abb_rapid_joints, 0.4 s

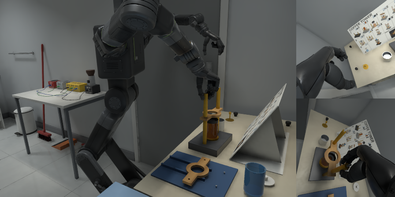R joints 115 50 -131 126 59 -35 53, 402 -138 261, 0 1 -100, 78 63 1, 14, tips 15 31 124, 24 61 125, 7 59 126, -10 41 66, -21 39 60. L joints -30 118 37 115 96 -49 28, 450 288 417, 0 0 -100, -95 30 0, 70, tips 15 -4 124, 24 -89 126, 6 -90 126, -10 -40 66, -22 -39 59. Torso joints 375. Base. Camera 370 -1037 503, -23 94 -27, 97 23 -5
T_ROB_R: MoveAbsJ [115.4,50.0,-131.1,125.9,58.6,-34.8,52.9], vmax, fine, tool0;
T_ROB_R: g_MoveTo 14.0;
T_ROB_R: Set_thumb [14.9,30.9,124.3];
T_ROB_R: Set_index [24.0,60.7,124.9];
T_ROB_R: Set_middle [6.5,59.1,126.2];
T_ROB_R: Set_ring [-9.6,40.6,65.6];
T_ROB_R: Set_little [-21.1,38.8,59.6];
T_ROB_L: MoveAbsJ [-29.9,117.7,36.7,114.6,96.3,-49.3,28.5], vmax, fine, tool0;
T_ROB_L: g_MoveTo 70.2;
T_ROB_L: Set_thumb [14.8,-4.1,124.4];
T_ROB_L: Set_index [23.8,-88.9,125.9];
T_ROB_L: Set_middle [6.2,-89.7,125.7];
T_ROB_L: Set_ring [-10.2,-40.0,66.0];
T_ROB_L: Set_little [-21.5,-39.1,59.4];
Set_torso [375.2];
Set_base [0.0,0.0,0.0];

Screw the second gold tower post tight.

T_ROB_R: MoveAbsJ [107.0,45.5,-120.1,131.0,47.1,-64.1,91.7], vmax, fine, tool0;
T_ROB_R: g_MoveTo 13.8;
T_ROB_R: Set_thumb [14.8,30.3,124.1];
T_ROB_R: Set_index [24.1,60.1,125.1];
T_ROB_R: Set_middle [6.6,58.3,125.4];
T_ROB_R: Set_ring [-9.7,40.9,65.0];
T_ROB_R: Set_little [-20.9,38.8,59.7];
T_ROB_L: MoveAbsJ [-29.8,117.7,36.8,114.5,96.5,-49.5,28.3], vmax, fine, tool0;
T_ROB_L: g_MoveTo 70.5;
T_ROB_L: Set_thumb [14.9,-4.2,124.4];
T_ROB_L: Set_index [23.8,-89.1,125.9];
T_ROB_L: Set_middle [6.1,-89.9,125.7];
T_ROB_L: Set_ring [-10.2,-40.0,65.4];
T_ROB_L: Set_little [-21.3,-39.1,59.5];
Set_torso [374.0];
Set_base [-0.1,0.1,0.0];
